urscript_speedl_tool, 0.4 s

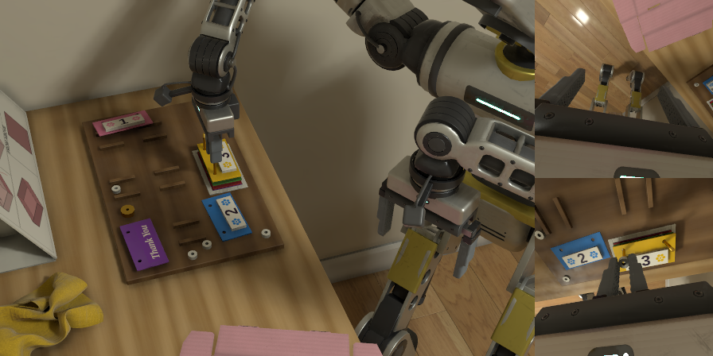R -83 1067 1212, 0 100 0, -31 0 95, 15. L 221 891 821, 0 100 0, -77 0 63, 110. Base. Camera 1159, 1 68 73, 100 -1 0

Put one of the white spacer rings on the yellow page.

speedl(in_tool([0.000, 0.000, 0.039, 0.00, 0.00, 0.00]), a=5) # right
rq_move(227) # right
speedl(in_tool([0.000, 0.000, 0.000, 0.00, 0.00, 0.00]), a=5) # left
rq_move(0) # left
set_base([0.000, 0.000, 0.000])
